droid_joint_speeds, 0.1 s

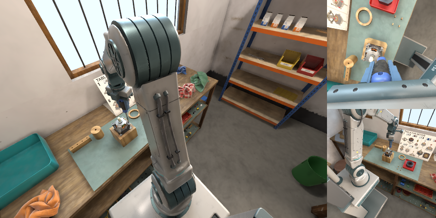R joints 8 12 2 113 -1 55 -125, 483 -47 292, 1 -1 -100, -87 -49 0, 31. Torso joints 590. Base. Camera -15 99 781, 53 -43 -73, -63 -77 0

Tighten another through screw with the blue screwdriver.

[-0.22, 0.01, -0.25, -0.02, 0.05, 0.03, 2.03, 0.81, 0.000, 0.000, 0.000, 0.00]
